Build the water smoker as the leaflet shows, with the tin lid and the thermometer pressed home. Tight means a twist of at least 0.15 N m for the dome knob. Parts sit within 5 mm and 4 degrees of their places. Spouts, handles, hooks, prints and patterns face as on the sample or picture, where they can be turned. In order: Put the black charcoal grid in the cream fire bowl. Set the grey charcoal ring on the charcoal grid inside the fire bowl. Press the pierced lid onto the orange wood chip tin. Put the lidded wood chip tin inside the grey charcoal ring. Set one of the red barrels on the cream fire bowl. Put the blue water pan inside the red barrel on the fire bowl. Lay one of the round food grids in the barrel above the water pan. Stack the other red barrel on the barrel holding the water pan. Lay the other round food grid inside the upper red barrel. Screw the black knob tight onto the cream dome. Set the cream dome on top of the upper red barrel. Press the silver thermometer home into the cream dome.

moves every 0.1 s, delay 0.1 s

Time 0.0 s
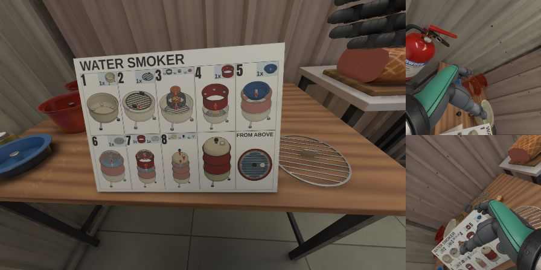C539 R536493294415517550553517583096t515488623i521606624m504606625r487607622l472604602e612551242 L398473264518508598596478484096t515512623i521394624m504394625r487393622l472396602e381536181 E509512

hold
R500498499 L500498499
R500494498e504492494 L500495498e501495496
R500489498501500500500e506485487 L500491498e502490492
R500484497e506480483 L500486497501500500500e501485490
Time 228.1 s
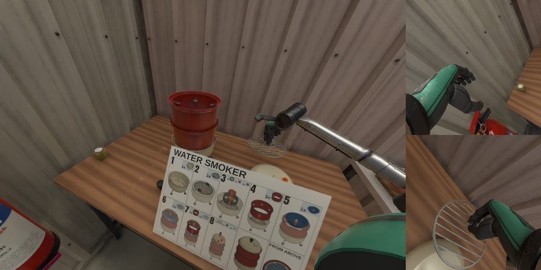C535 R585593378514599498513500599000t515540624i523552626m506552625r490542556l478542551e614552280 L382511309478592532548538421058t515490624i521417625m504417626r487416622l473414609e378529209 E477526

B512530473
Rt501518493r500501499 B507519484
hold
hold
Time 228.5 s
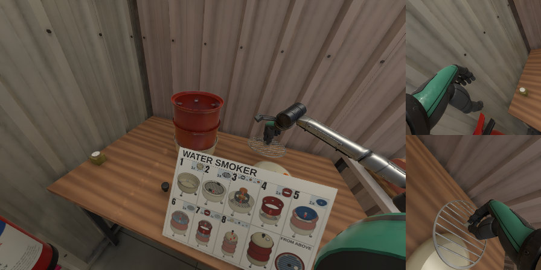C535 R586592378515599498513500599000t514539624i523552626m506552625r490543556l478542551e618552279 L382513308480593532549537421058t515490624i521417625m504417626r487416622l473414609e382529210 E477526

hold
hold
hold
hold
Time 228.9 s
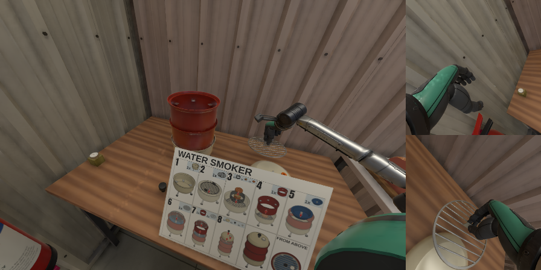C535 R586593378514599498513500599000t514539624i523551626m506552625r490543556l478542550e615552279 L382512309479592532548538421058t515490624i521417625m504417626r487416622l473414609e378529210 E477526

hold
hold
hold
hold
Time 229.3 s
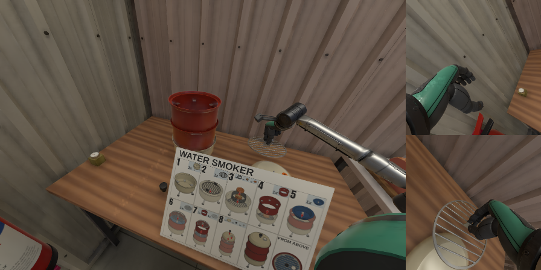C535 R585593378514599498513500599000t514539624i523551626m506552625r490543556l478542550e615552279 L382512309479592532548538421058t515490624i521417625m504417626r487416622l473414609e378529210 E477526

R499496500e501493500 L499497499
R499490500e503480500 L500491498e501498504
R501482499501500500500e503473499 L501483498e503495506
R501478499e501474498 L501478498501500500500e504489506
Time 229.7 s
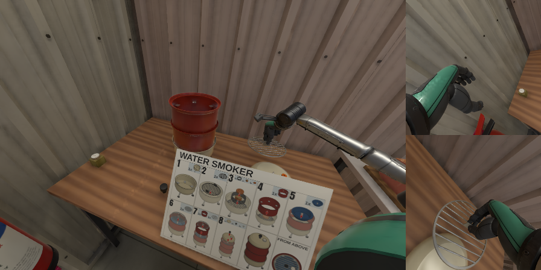C534 R585592379514599498513500599000t514539624i523551626m506552625r490543556l478542550e616548280 L381511309479593532549538421058t515490624i521417625m504417626r487416622l473414609e379531213 E477526

R500473499e499475499 L501472498e505484507
R499473499e499478499 L500474499e505483507
R500478500e498482499 L500479500e504483504
R500482500e498484499 L499482501e504484501
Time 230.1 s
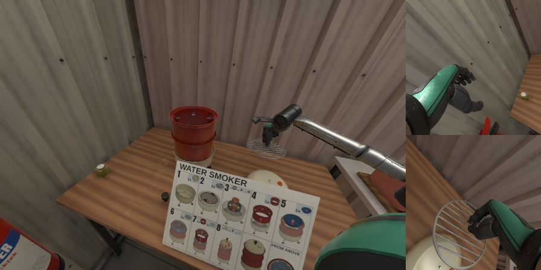C532 R583592384514599499512499599000t514539624i523551626m506552625r490543556l478542550e613550284 L380511313479592533549539422058t515490624i521417625m504417626r487416622l473414609e379535219 E477526

R500480500e498482499 L500479501500500501500e504482502
R500480500e498481499 L500480500e504483502
R500480500e498480500 L500480499e504483502
R500480500e498480499 L500480500e504483502
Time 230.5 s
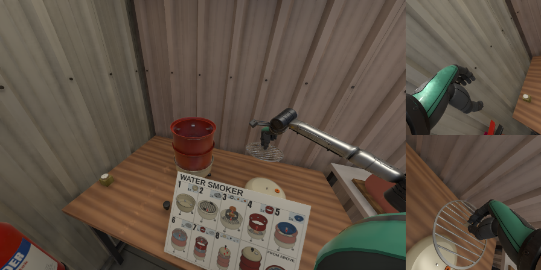C530 R581594387514599499512499599000t514539624i523551626m506552625r490543556l478542550e611553288 L378513316478592532549539422058t515490624i521417625m504417626r487416622l473414609e379539223 E477526

R499478500e498480499 L499480501e504482503
R499480500e498479499 L499480501e504482502
R500480500e499478500 L500480501e505483504
R500482500e499478500 L500483501e505486505
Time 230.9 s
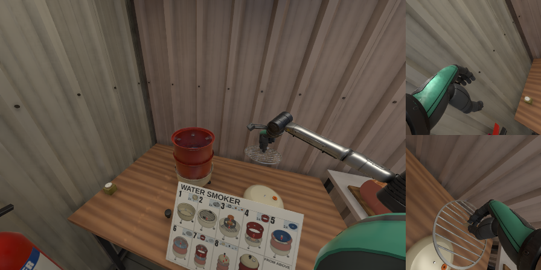C529 R580596391514599499512499599000t514539624i523551626m506552625r490543556l478542550e609554291 L376515320478592532549539422058t515490624i521417625m504417626r487416622l473414609e380541227 E477526

R500487500e499480500 L500488501499500500500e504489503
R499493500e499486500 L499494501e503495503
Le502501502
R500501500499500500500
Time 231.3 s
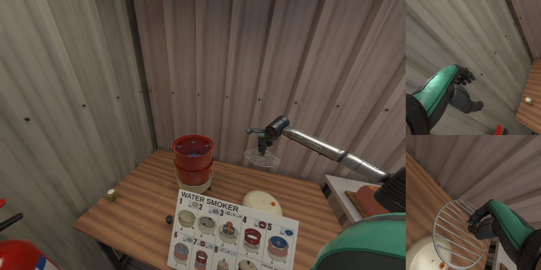C528 R579599393514599499512499599000t514539624i523551626m506552625r490543556l478542550e608554293 L375518322479592532549538421058t515490624i521417625m504417626r487416622l473414609e381544231 E477526

L500499500
R500498500
hold
R500491499
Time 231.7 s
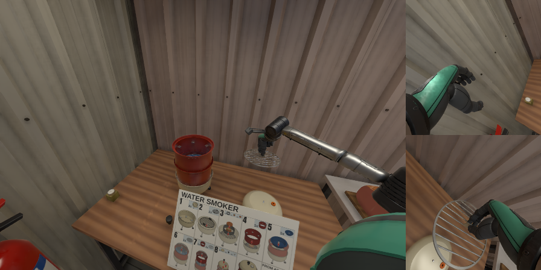C528 R579599392514599498512500599000t514539624i523551626m506552625r490543556l478542550e608554293 L376518322479592531549538421058t515490624i521417625m504417626r487416622l473414609e381545231 E477526

R500481499500501500500
R499469499500502500500
R498458499500503500500
R489456500500504500500
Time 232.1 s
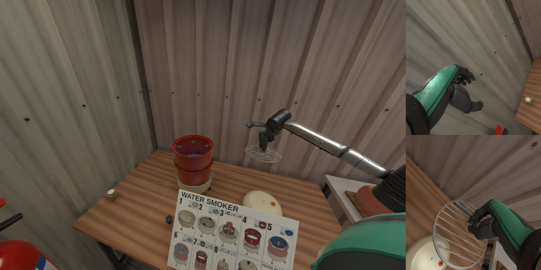C528 R579589392514599498515500599000t514539624i523551626m506552625r490543556l478542550e607552293 L376518322479592531549538421058t515490624i521417625m504417626r487416622l473414609e381545231 E477526

R474461500500505500500
R461471501500505500500
R453481502500505500500
R449490502500505500500
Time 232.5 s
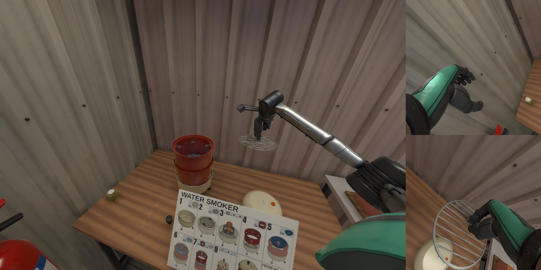C528 R566575393514599497522500598000t514539624i523551626m506552625r490543556l478542550e600553301 L376518322478592531549538422058t515490624i521417625m504417626r487416622l473414609e381545231 E477526

R448495502500504500500
R448497502500504500500e467498521
R448498502500504500500e469488520
R448497502500504500500e469483518
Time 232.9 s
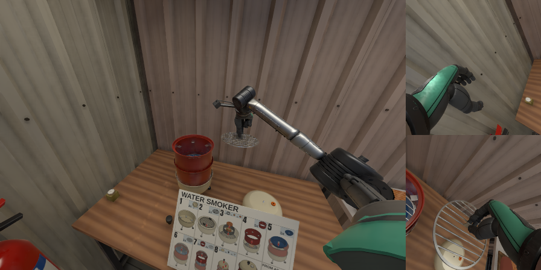C528 R544573394513599497528499596000t514539624i523551626m506552625r490543556l478542550e586554311 L376518322478592531549538422058t515490624i521417625m504417626r487416622l473414609e381544231 E477526

R448497502500504500500e468480516
R448498501500504500500e466480514
R448498501500504500500e462481512
R448498502500504501500e457484510
